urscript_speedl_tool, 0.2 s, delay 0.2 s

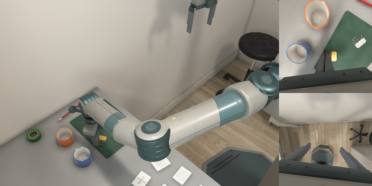R 320 789 1261, 0 100 0, 83 0 55, 128. L -175 1049 720, 0 100 0, 14 0 99, 4. Camera 1825, 1 71 70, 100 -2 0

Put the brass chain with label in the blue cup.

speedl(in_tool([0.000, 0.000, 0.000, 0.00, 0.00, 0.00]), a=5) # right
rq_move(0) # right
speedl(in_tool([0.001, 0.003, -0.034, 0.00, 0.00, 0.00]), a=5) # left
rq_move(255) # left
